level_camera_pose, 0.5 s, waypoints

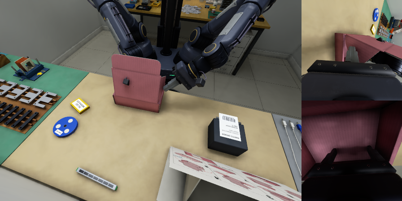R -70 540 518, 0 100 0, -97 0 23, 98. L 78 418 426, -71 70 -3, -70 -70 16, 0. Base. Camera 554, 2 76 64, 100 -2 0
R482635379500600500403500523098 L519604356429570497430430516000 B500500500

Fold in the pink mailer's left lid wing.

R482638380500600500403500524098 L504602354432569476427434517000
